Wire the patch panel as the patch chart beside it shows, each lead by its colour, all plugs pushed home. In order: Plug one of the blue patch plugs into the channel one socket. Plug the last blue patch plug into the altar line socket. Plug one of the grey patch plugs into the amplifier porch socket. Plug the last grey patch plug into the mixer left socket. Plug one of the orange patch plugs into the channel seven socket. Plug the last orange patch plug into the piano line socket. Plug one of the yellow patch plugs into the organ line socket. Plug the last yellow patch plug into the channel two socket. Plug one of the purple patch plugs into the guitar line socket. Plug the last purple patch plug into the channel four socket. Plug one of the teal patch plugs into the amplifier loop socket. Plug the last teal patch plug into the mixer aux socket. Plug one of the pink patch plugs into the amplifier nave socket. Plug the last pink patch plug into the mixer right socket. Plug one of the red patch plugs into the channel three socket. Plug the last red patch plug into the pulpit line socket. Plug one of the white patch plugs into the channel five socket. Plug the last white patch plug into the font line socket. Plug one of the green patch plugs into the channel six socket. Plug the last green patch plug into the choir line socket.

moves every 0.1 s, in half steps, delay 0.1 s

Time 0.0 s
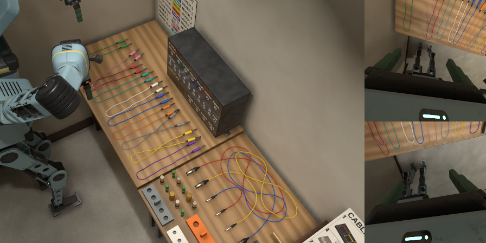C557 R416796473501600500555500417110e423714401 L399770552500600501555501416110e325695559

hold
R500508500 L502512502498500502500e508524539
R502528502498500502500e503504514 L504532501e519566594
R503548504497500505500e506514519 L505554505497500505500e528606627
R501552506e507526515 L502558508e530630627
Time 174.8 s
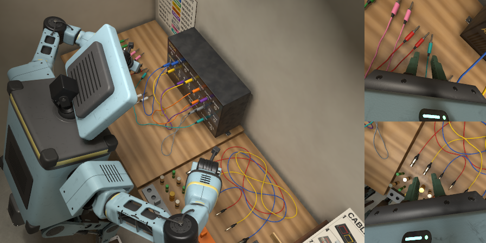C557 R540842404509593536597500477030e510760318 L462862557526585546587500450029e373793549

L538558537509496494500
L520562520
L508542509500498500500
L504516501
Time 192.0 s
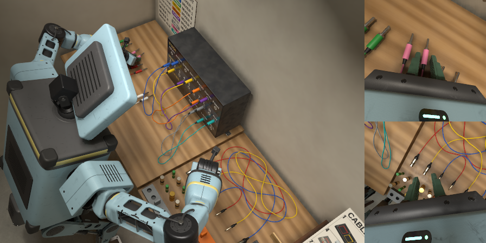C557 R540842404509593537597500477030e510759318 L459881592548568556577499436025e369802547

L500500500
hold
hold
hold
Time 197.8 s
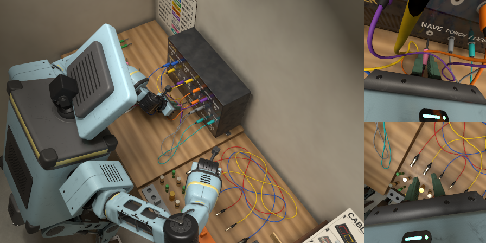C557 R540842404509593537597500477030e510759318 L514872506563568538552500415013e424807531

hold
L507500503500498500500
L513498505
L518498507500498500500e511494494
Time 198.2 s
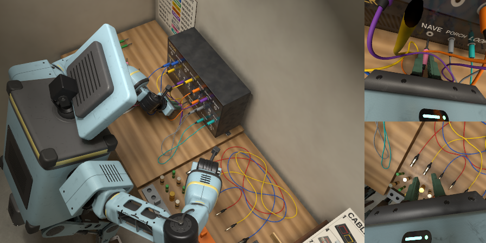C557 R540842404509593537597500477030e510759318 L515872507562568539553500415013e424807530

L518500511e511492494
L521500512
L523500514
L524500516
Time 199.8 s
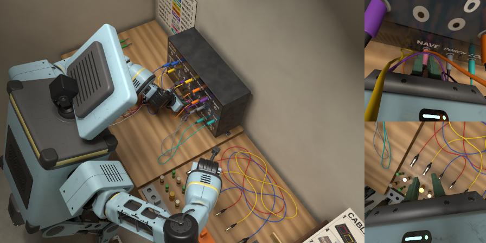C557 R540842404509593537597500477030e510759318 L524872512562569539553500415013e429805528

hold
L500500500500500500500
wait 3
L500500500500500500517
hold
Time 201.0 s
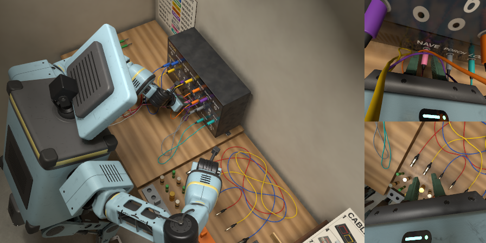C557 R540842404509593537597500477030e510759318 L524872512562569539553500415030e428805528

L446458474497494505500
L422462469492490512500e475472527
L400476469487488519500e469474529
L384490470482486524500e461480530
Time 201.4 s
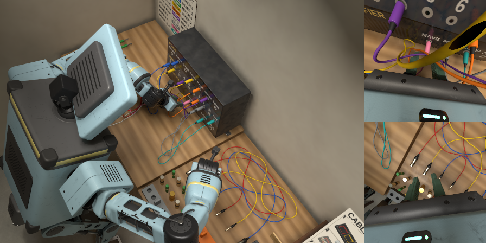C557 R540842404509593537597500477030e510760318 L510863506556572540558500418030e422800534

L378498474479484527500e457488529
L377502476479482527500e455494528
L374502485478480525500e447494529
L373502495480476522500e437496531
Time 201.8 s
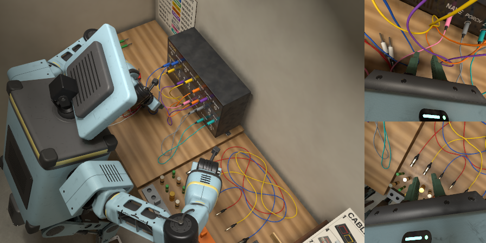C557 R540842404509593537597500477030e510759318 L488863501540585534566499424030e415799538

L377500517482470520500e423496534
L381500538483466516500e407494533
L389502559488460511500e392492532
L399500574491458506500e386488523
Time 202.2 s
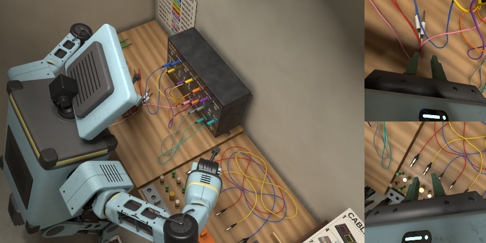C557 R540842404508593537597500477030e510760318 L459863506520594528582499442030e392797547

L412500581496458503500e393486514
L427500584500458502500e402486508
L438500586502460502500e414486501
L444500589504462501500
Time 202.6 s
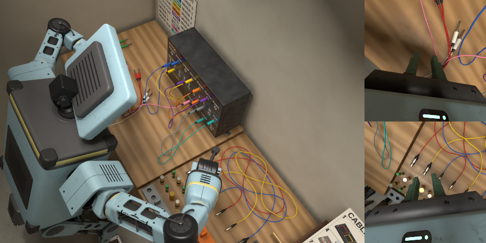C557 R540842404509593537597500477030e510759318 L443863521511595530594500467030e375795549

L446500597506460501500
L448500606510456500500
L456500617514456499500
L471500620518458500500
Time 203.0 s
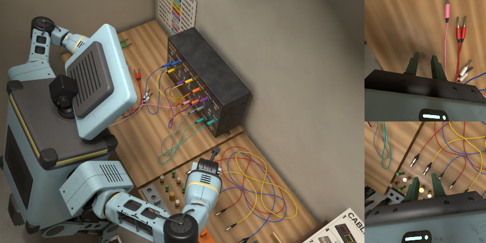C557 R540842404509593537597500477030e510759318 L430863545499593537600500501030e358792547

L506502613527468503500e534502505
L546508599532478506500e580508512
L567522578528488507500
L564538556519494504500
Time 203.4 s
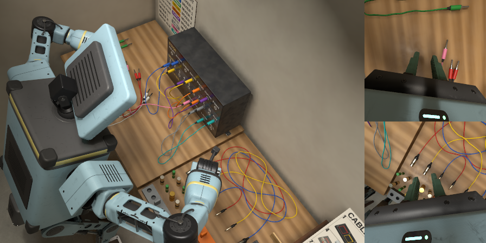C557 R540842404509593537597500477030e510759318 L432864566489586550598500522030e365793548

L555544540
L546544527
L529530514
L513512504
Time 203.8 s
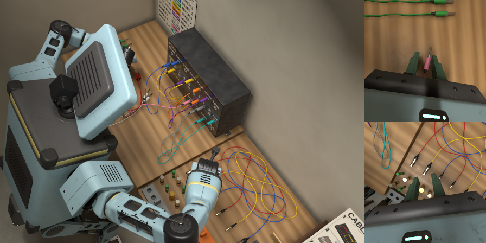C557 R540842404509593536597500477030e510760318 L444873577485581556597500525030e381799548

hold
hold
hold
L505506493511504504497
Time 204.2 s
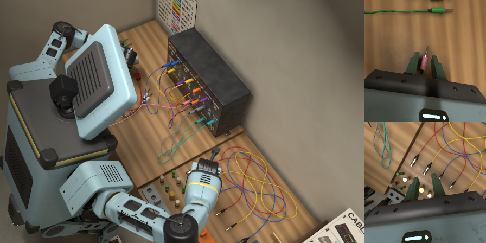C557 R540842404509593537597500477030e510760318 L445874577486581556597500525030e381799548

L507512486522508506494
L509514482526508505500
L507512484526506505500
L504508491517504503500
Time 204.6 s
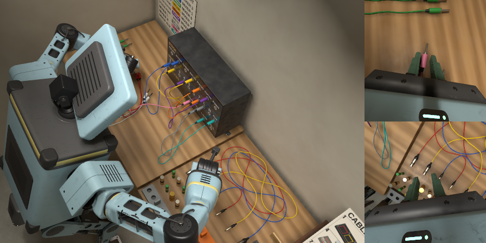C557 R540842404509593537597500477030e510760318 L446876574486573567598500521024e384802547

hold
L500500500
hold
L502502498
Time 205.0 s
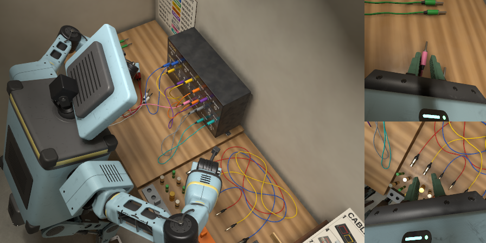C557 R540842404509593537597500477030e510760318 L446877573486568572598499519024e387804547

L500504498498500502500
L500508500
L500510500
L500512500e506498499
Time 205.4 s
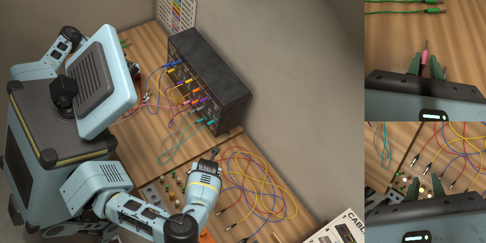C557 R540842404509593537597500477030e510760318 L446878573486568572598501519024e387804546

L498512500
L500510500
L500512498
L500510500
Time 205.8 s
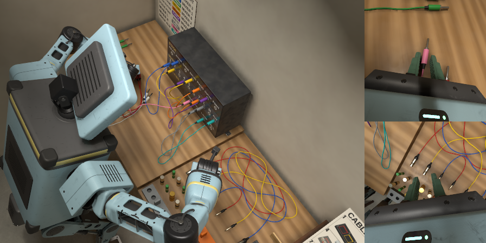C557 R540842404509593537597500477030e510759318 L446881573485568572598501519024e388804546

L500500500
hold
hold
hold
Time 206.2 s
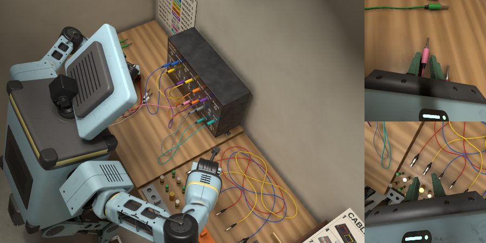C557 R540842404509593537597500477030e510759318 L446881573486568572598501519024e388805546

hold
hold
L500500502500500500476
hold
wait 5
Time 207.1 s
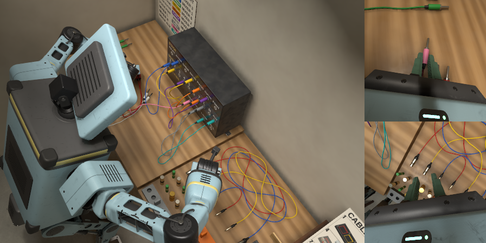C557 R540842404509593537597500477030e510759318 L446881573486568572598501519013e388805546

hold
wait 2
L496474491491500498500
L490446482483502497500
L487422474477502497500
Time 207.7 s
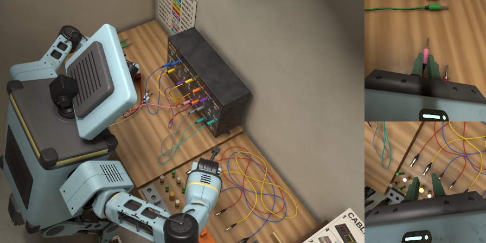C557 R540842404509593537597500477030e510759318 L446875571487573568598500518012e384801547

L485414466474502495500
L492412453474506495500e453456508
L498418437477510497500e466458505
L508424419479518498500
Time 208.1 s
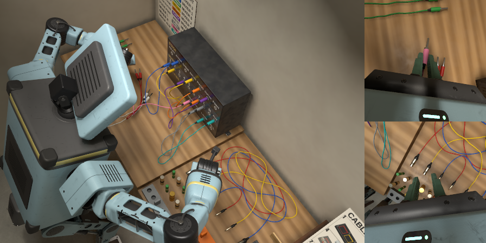C557 R540842404509593537597500477030e510759318 L443859563492583556599500514012e376795549

L513432403480524500500
L518436396482526500500
L521440394484528501500
L527446391486528501500e545478499
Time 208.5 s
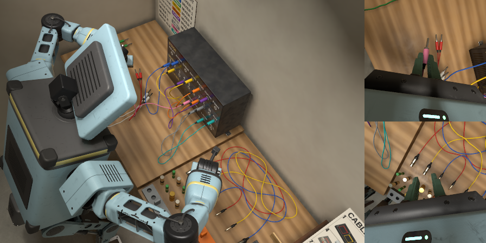C557 R540842404509593537597500477030e510759318 L447843540503590543600500494012e375788549

L535454389488530502500e563478498
L545468389492530502500e580484494
L553480389494532501500e593490487
L560490392496532501500e605494477
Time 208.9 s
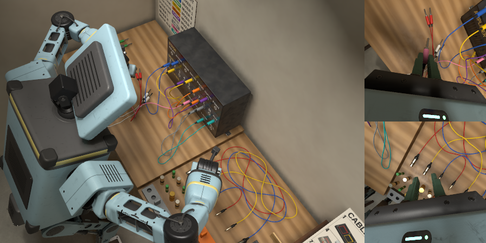C557 R540842404509593536597500477030e510759318 L454836519510592537597500475012e386785549

L564498393498532500500e610498468
L565502395498532500500e610500457
L567500395500532498500e603500453
L567502397502532498500e599500445
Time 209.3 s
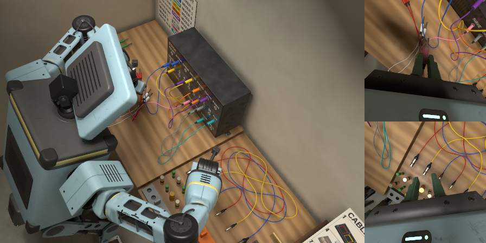C557 R540842404509593536597500477030e510759318 L469835494518593533587500450012e415784540

L572504402504532497500e596500438
L582512412509532492500e587502434
L593518424513532485500e576504434
L600526441518530478500e566508434
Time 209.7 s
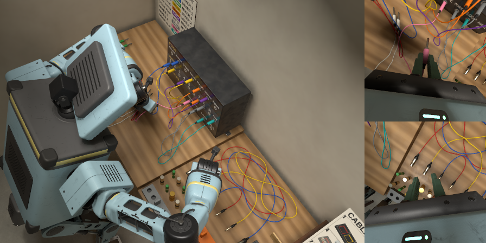C557 R540842404509593537597500477030e510759318 L484837476528590532574500433012e430784529

L607534456523528473500e555514438
L613534465525528471500e547514440
L611534472522526469500e538518445
L600530488515520474500e525520462
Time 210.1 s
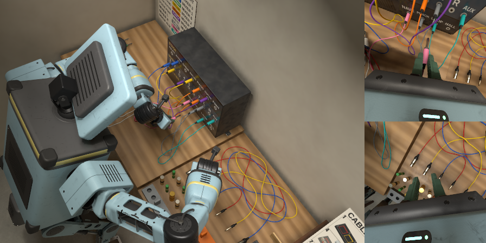C557 R540842404509593537597500477030e510759318 L507844466551577538559500419012e443786515

L589522505511514482500e515516474
L576520523506508491500e507514486
L568516535503504495500e503510493
L561512539e501508496
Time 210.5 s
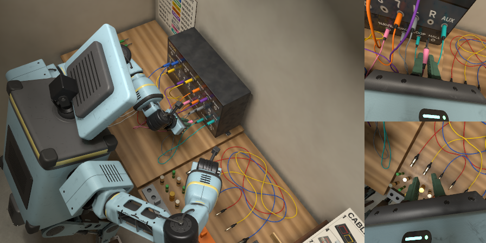C557 R540842404509593537597500477030e510759318 L527849468563568538552500414012e448791507

L552510536e501508496
L531506522
L510502510
hold
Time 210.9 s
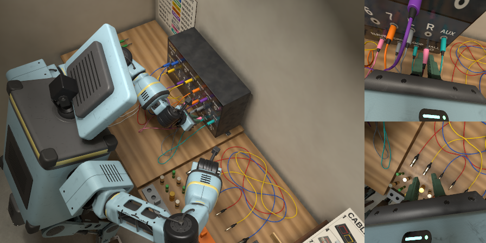C557 R540842404509593536597500477030e510759318 L535850473563568538552500414012e449792506

L498500502
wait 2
L501502504
L503502505
L508500509
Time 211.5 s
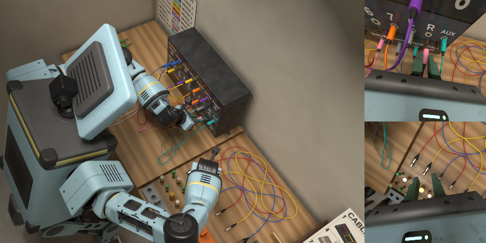C557 R540842404509593537597500477030e510759318 L535851474563568538552500414012e449792506

L515500511
L521500514
L523500514
L524498518
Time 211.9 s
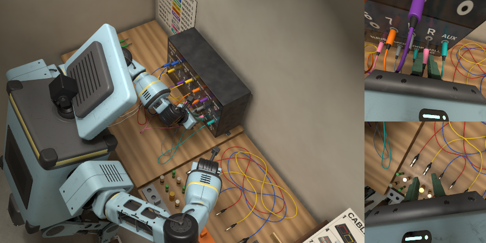C557 R540842404509593537597500477030e510759318 L538851476563568538551500414012e449793506

L524500518
L526500519
L527500521e505496493
L529500523
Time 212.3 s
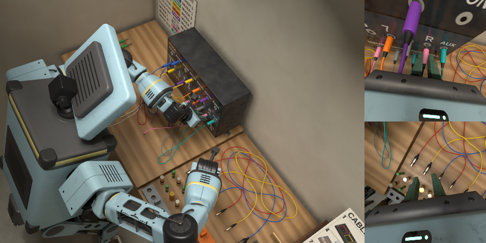C557 R540841404509593537597500477030e510759318 L541851477562568538552500414012e449793504

L524500520
hold
hold
L510500510
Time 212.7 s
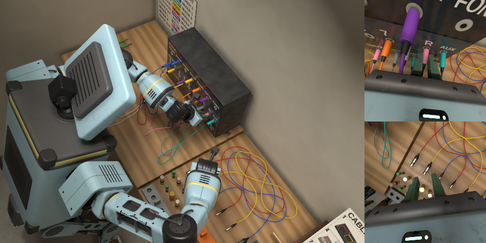C557 R539841404509593537597500477030e510760318 L543851479562568538552500414012e450793503

L504500507
hold
hold
hold
